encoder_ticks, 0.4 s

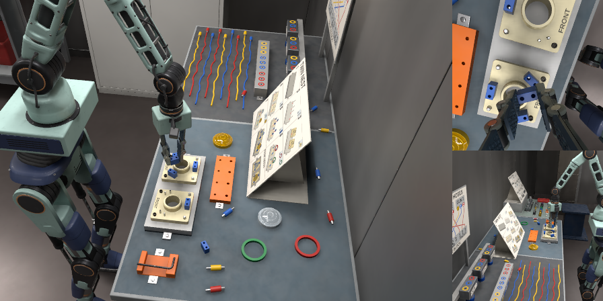R joints -1 22 -7 130 6 30 -131, 389 -36 119, -1 0 -100, -86 -51 1, 27. Torso joints 452. Base. Camera 589 -889 1001, -4 71 -70, 99 9 4
2037,2296,1963,3522,2113,2384,552,27,452,0,0,2048

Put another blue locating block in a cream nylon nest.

2173,2341,1968,3506,2115,2353,427,11,452,0,0,2048
